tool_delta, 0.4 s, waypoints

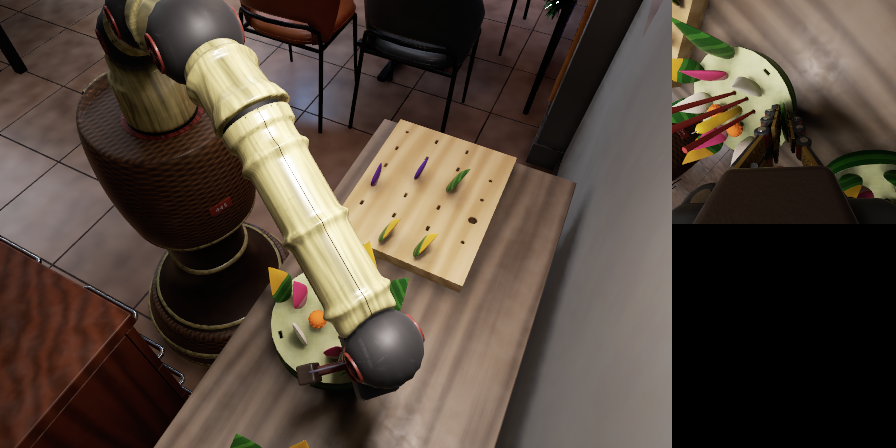R 23 748 276, -8 96 27, 28 28 -92, 10. Base. Camera 1640, -1 80 60, 100 1 0

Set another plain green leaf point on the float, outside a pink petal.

R500502506500500500499 B500500500
